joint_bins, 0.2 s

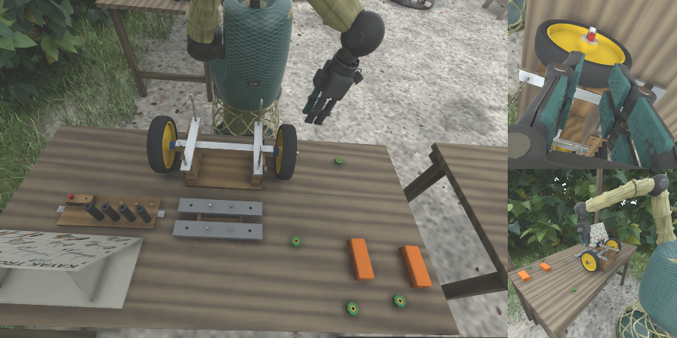R joints 158 -7 38 91 -16 -75 136, 630 127 303, -1 -18 -98, 100 -4 0, 27. Torso joints 445. Base. Camera 1142 -130 768, -57 11 -82, 9 99 8

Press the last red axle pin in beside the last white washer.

131 144 125 138 117 129 108 63 127 128 128 128
